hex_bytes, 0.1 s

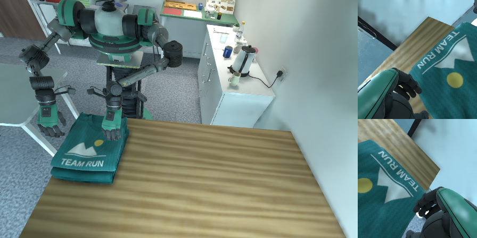R -477 657 449, -3 99 15, 12 15 -98, 35, tips 15 22 125, 21 72 126, 4 72 125, -13 73 122, -28 75 110. L -247 657 449, 3 99 13, 15 -13 98, 34, tips 15 -23 124, 21 -71 125, 4 -72 125, -12 -72 122, -27 -74 109. Base. Camera 829, 8 76 64, 99 -10 0

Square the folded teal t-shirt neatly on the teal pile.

80180E7FA800800800A1B800800800800800800800800800800800800800800800800800800800800800A37800800800800800800800800800800800800800800800800800800
